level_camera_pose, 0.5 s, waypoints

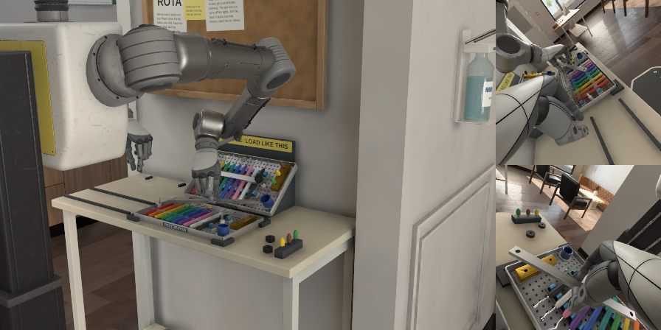R -99 483 1469, 12 99 -7, -19 -5 -98, 4, tips 17 37 122, 19 64 123, 7 48 68, -12 47 60. L -343 428 1655, 1 100 0, -81 0 59, 4, tips 16 -35 134, 17 -61 136, 7 -49 68, -11 -47 61. Camera 545, 0 25 97, 100 1 0
R475621617512599493481495402004t500500500i500500500m500500500r500500500 L414607664501600500419500559004t500500500i500500500m500500500r500500500

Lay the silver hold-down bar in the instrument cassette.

R458623626507599489441495420000t500505498i501495497m500499501 Li500501499
